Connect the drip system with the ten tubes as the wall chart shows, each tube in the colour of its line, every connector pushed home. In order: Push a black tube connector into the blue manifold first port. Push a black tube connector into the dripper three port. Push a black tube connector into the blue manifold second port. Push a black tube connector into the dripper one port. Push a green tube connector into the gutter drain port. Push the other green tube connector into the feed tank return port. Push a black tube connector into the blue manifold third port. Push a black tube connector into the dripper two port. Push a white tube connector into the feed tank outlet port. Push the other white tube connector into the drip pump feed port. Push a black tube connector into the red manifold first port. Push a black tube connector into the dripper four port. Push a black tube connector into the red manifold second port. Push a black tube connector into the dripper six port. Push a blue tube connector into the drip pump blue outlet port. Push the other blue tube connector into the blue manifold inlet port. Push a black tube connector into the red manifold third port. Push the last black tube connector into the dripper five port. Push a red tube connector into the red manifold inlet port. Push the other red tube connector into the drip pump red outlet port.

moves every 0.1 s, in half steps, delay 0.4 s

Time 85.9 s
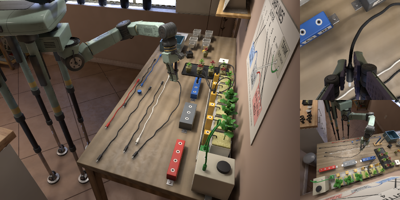C539 R532653484522595478428501430011e460616561

R527502490488440454500e506480482
R527504493494440455500
R528504495498442455500
R529506498504440454500
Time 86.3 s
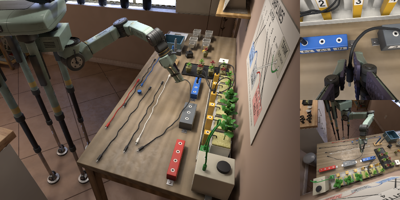C539 R538651481558579480467500406011e454615568

R529506503509438452500
R528506507515440453500
R529510510520446454500
R530512513523452456500e534516377
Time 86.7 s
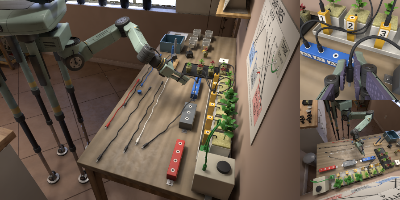C539 R544652480583555508510499401011e458612561

R533514519524464463500e521508396
R539514525521476473500e511508425
R539514529511488485500e507510465
R533510524e502506492
